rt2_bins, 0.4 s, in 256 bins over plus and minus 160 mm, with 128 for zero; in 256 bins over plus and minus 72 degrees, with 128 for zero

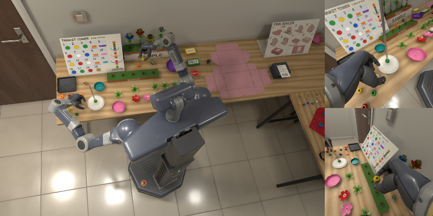R 580 -129 293, -17 39 -91, 91 42 1, 10, tips 16 27 124, 16 61 126, 6 44 68, -10 41 61, -21 41 54. L 520 354 117, -24 -34 -91, -82 57 1, 24, tips 15 -20 124, 15 -74 125, 7 -44 74, -10 -40 66, -21 -39 59. Base. Camera -291 327 1685, 32 -26 -91, -47 -88 8

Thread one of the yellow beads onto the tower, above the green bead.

0 129 131 128 128 128 128 255 128 128 128 128 128 128 128 128 128 128 128 128 128 128 128 129 131 126 128 128 128 192 128 128 128 128 128 128 128 128 128 128 128 128 128 128 128 155 196 129
